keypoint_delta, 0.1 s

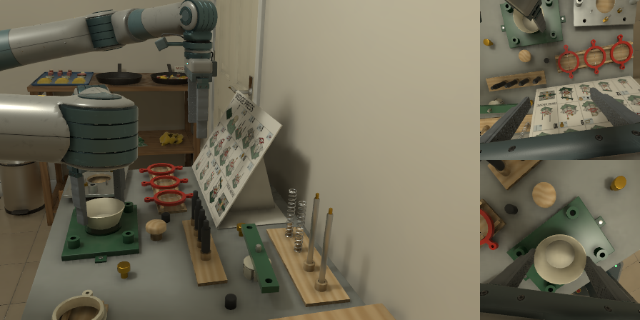R -306 467 885, 0 100 0, -52 0 -86, 101. L -95 287 1013, 0 100 0, -25 0 97, 128. Base. Camera 1326, 1 35 94, 100 -4 0

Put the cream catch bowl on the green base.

R500500499498499497503499505 L500500500 B500500500
